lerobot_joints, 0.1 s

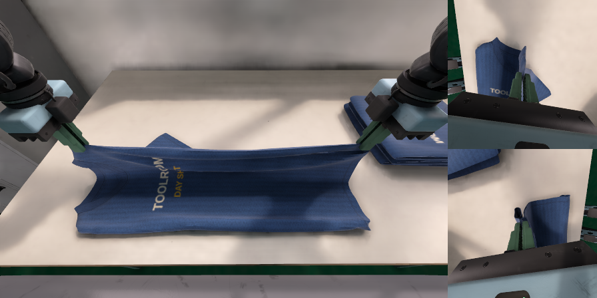R joints 145 63 -104 115 -78 92 142, 458 -312 935, 0 0 -100, -100 1 0, 4. L joints 124 64 -78 116 -83 102 -36, 454 316 935, -1 0 -100, 100 1 -1, 6. Torso joints 334. Base. Head 0 52. Camera 213 0 1227, 62 0 -79, 0 -100 0
{"right_j1.pos": 144.6, "right_j2.pos": 62.7, "right_j3.pos": -103.5, "right_j4.pos": 115.3, "right_j5.pos": -77.9, "right_j6.pos": 91.6, "right_j7.pos": 141.9, "right_grip.pos": 3, "left_j1.pos": 123.7, "left_j2.pos": 63.6, "left_j3.pos": -78.0, "left_j4.pos": 115.9, "left_j5.pos": -83.2, "left_j6.pos": 102.1, "left_j7.pos": -36.3, "left_grip.pos": 5, "t1.pos": 334.2, "forward.pos": 0.0, "left.pos": 0.0, "turn_left.pos": 0.0, "pan.pos": 0.0, "tilt.pos": 52.0}

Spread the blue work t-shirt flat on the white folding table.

{"right_j1.pos": 147.5, "right_j2.pos": 64.4, "right_j3.pos": -102.9, "right_j4.pos": 118.3, "right_j5.pos": -75.5, "right_j6.pos": 94.0, "right_j7.pos": 143.5, "right_grip.pos": 1, "left_j1.pos": 125.5, "left_j2.pos": 65.0, "left_j3.pos": -76.4, "left_j4.pos": 118.7, "left_j5.pos": -80.4, "left_j6.pos": 104.4, "left_j7.pos": -34.2, "left_grip.pos": 7, "t1.pos": 333.9, "forward.pos": 0.1, "left.pos": 0.0, "turn_left.pos": 0.0, "pan.pos": -0.1, "tilt.pos": 52.0}
